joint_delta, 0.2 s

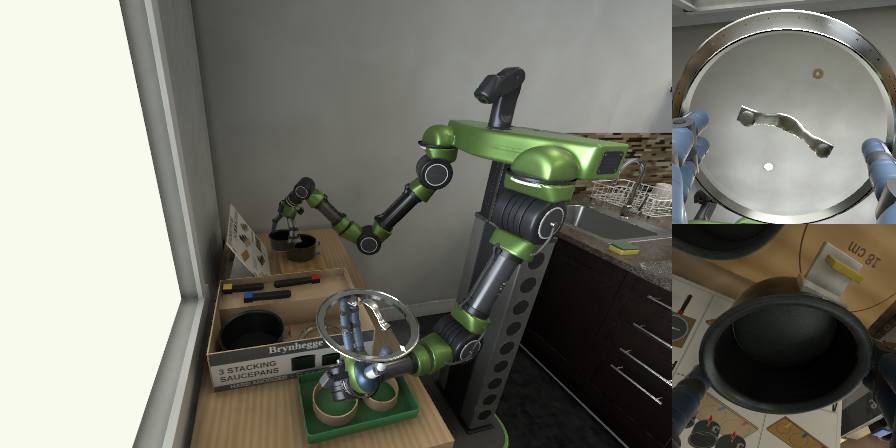R joints 21 30 104 -11 -92 -142, 641 -416 187, 26 17 -95, -55 84 0, 108, tips 0 -63 145, 12 62 147, -12 63 147. L joints 9 17 79 -140 -87 86, 554 368 366, 0 0 100, -17 99 0, 122, tips 0 72 147, 12 -67 149, -12 -68 149. Torso joints 557. Base. Camera 730 784 768, -24 -88 -40, -97 25 3

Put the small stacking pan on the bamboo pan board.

R580507474554530442485t500524502i500481502m500479503 L500500502500501499504t500527484i500477489m500477489 B500500500
